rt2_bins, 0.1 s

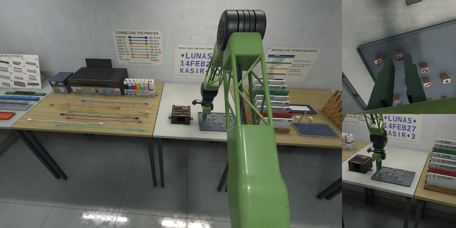R 879 33 39, 0 0 -100, 100 1 0, 17. Base. Camera 25 201 794, 76 5 -64, 7 -100 0

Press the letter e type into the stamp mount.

0 128 129 121 128 128 128 194 128 128 128
